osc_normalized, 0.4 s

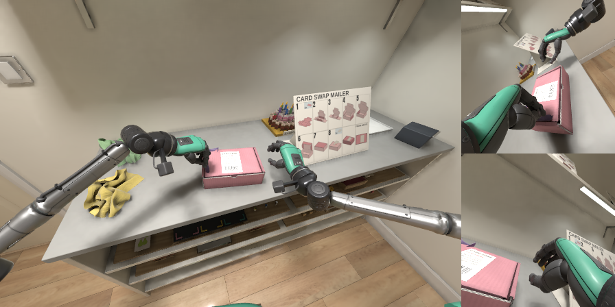R 560 -207 112, 73 24 -64, 67 -12 73, 23, tips 15 28 125, 22 65 125, 4 65 126, -13 66 121, -27 68 109. L 529 42 119, 19 -17 -97, -47 85 -25, 0, tips 16 -55 119, 23 -48 124, 6 -49 124, -13 -51 121, -28 -53 109. Base. Head -6 33. Camera 149 -9 492, 75 -8 -66, -10 -99 1

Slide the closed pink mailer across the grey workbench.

[0.152, -0.013, -0.214, 0.230, 0.102, 0.180, 0.52, 0.000, 0.000, 0.000, 0.000, 0.000, 0.000, 0.000, 0.000, 0.000, 0.000, 0.000, 0.000, 0.000, 0.000, 0.000, -0.172, -0.250, -0.120, -0.220, -0.194, 0.371, 1.00, 0.000, 0.000, 0.000, 0.000, 0.000, 0.000, 0.000, 0.000, 0.000, 0.000, 0.000, 0.000, 0.000, 0.000, 0.000, 0.000, 0.000, 0.000, 0.000, 0.000]
